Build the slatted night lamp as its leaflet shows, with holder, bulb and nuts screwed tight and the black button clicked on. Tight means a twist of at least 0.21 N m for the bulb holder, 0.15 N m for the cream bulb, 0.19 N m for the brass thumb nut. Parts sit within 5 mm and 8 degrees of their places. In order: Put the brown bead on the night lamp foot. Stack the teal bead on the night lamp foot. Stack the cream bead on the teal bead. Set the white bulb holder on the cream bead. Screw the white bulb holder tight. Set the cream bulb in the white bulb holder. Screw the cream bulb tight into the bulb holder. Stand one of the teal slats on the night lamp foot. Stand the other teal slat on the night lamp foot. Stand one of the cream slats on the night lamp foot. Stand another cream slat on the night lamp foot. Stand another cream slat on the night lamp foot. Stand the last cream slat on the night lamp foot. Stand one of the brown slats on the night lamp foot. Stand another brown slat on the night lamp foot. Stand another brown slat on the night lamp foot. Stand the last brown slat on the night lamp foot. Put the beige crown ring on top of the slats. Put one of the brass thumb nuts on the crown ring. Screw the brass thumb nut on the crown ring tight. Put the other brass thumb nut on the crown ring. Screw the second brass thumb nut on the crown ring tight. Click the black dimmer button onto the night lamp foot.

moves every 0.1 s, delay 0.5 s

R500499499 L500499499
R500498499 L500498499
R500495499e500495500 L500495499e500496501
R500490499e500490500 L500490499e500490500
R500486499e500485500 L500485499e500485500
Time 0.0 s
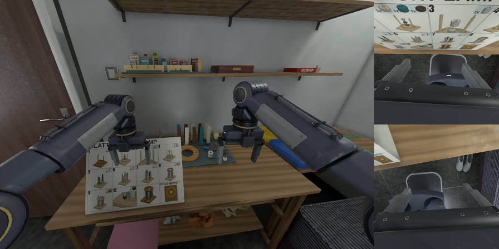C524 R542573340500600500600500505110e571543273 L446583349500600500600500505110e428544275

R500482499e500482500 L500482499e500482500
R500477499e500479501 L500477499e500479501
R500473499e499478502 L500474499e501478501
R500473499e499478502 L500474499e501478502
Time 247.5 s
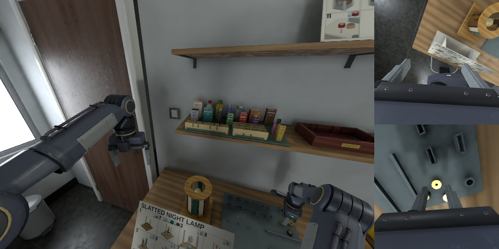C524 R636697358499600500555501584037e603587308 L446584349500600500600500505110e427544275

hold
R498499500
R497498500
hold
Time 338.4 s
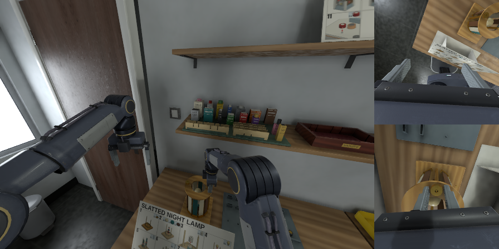C524 R530654377500600500500500400031e538557308 L446584349500600500600500505110e428544275

R500500499500480500500
R500499499500481500500
R500499499500481500500
R500499499500479500500
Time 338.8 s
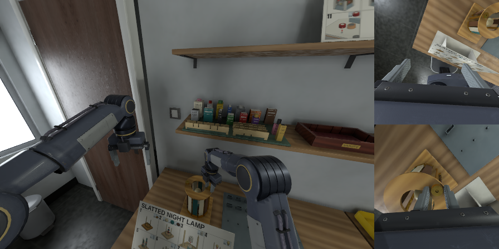C524 R531653377500600500567500425031e545557309 L446584349500600500600500505110e428544275

R501500499500466500500
R500499499500452500500
R500499499500444500500
R500499499500443500500
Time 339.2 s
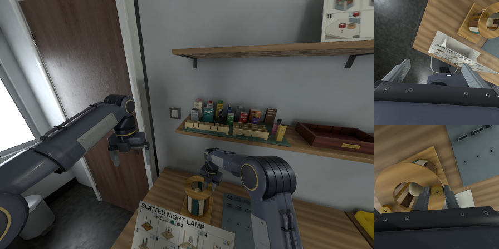C524 R530653377500600500585500448031e547558310 L446584349500600500600500505110e428544275

R500500499500444500500
R500500499500443500500
R501499499500443500500
R501499499500444500500
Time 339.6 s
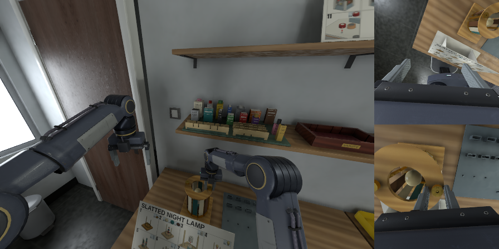C524 R530654377500600500598500519031e552559311 L446584349500600500600500505110e428544275

R500499499500443500500
R500500498500443500500
R500500499500443500500
R500500499500442500484
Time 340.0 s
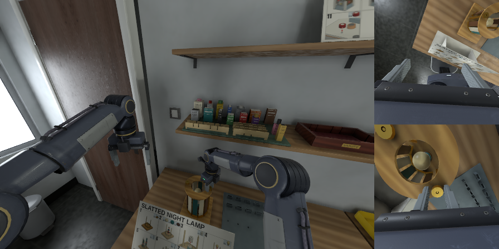C524 R531654377500600500560500580031e558560312 L446584349500600500600500505110e428544275

R500499499500443500500
R500499499500446500500
R500499500501466500500
hold
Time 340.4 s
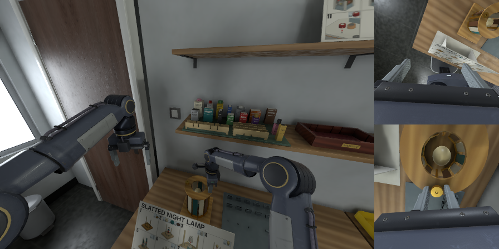C524 R531654377500600500482500598031e564563313 L446584349500600500600500505110e428544275

hold
hold
hold
hold
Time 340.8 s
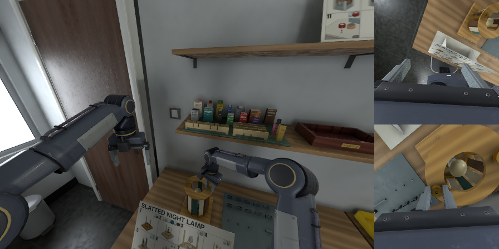C524 R531654377500600500421500562024e568566315 L446584349500600500600500505110e428544275

R500499500500523500500
R500499500500547500500
R500499500501557500500
R500499500501559500500
R500499499500558500500
R500499499500557500500
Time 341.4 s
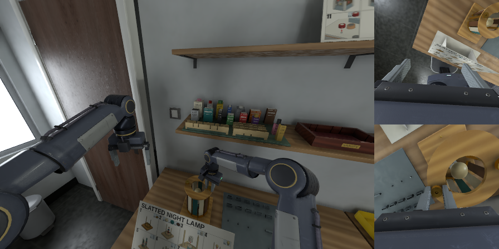C524 R531654377500600500429500571024e567565315 L446584349500600500600500505110e428544275

R500499499500557500500
R500499498500557500500
R500499498500557500500
R500499498500558500500
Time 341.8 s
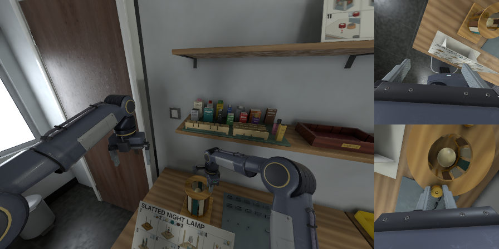C524 R531654377500600500504500600024e562562313 L446584349500600500600500505110e428544275

R500499498500557500500
R499499498500557500500
R499499497500557500500
R499499497500557500500
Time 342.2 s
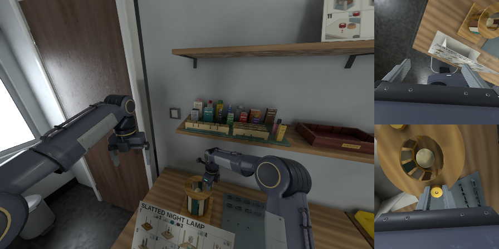C524 R531654377500600500577500564024e557560311 L446584349500600500600500505110e428544275

R499499497499558500500
R498499497499555500500
R498499498500541500500
R498499498500527500500
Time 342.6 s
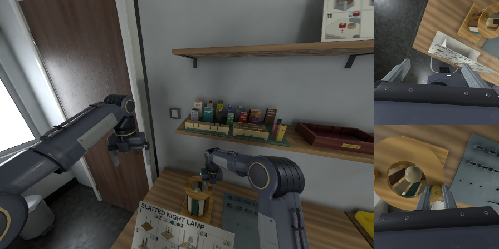C524 R531654377500600501599500486024e550558310 L446584349500600500600500505110e428544275

R498499498500520501500
R498499498500519501500
R497499498500519501500
R497499498500520500514
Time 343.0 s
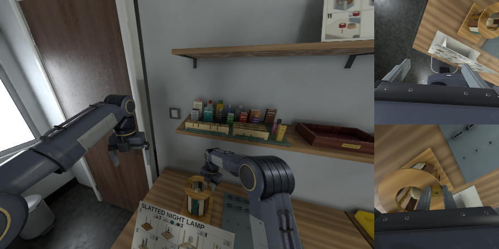C524 R531654377501600500562500422024e544557309 L446584349500600500600500505110e428544275

R497499498500534500506
R497499498500543501500
R497499499500524501500
R499499499500498500500
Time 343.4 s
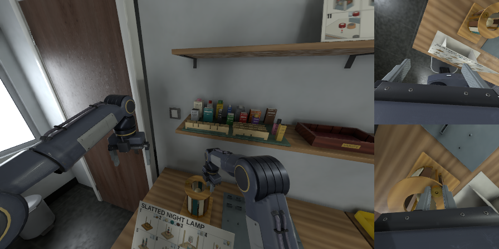C524 R531654377500600500537500407024e542557309 L446584349500600500600500505110e428544275

R501500499500484500500
R501499499500481500500
R500499499500480500500
R500499499500478500500
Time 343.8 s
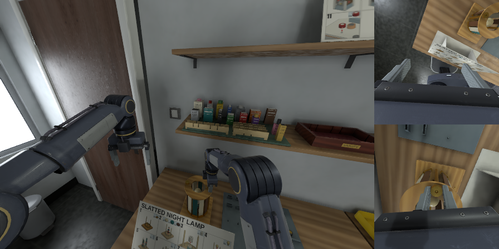C524 R530654377500600500493500400030e537557308 L446584349500600500600500505110e428544275

R501500499500466500500
R501500499500451500500
R501499499500445500500
R500499499500444501500
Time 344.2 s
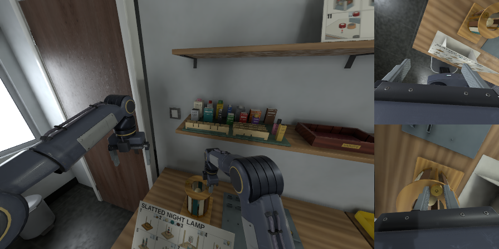C524 R530654377500600500518500402030e540557309 L446584349500600500600500505110e428544275

R500499499500443500500
R500499499500443500500
R500499499500442500500
R500499499500443500500
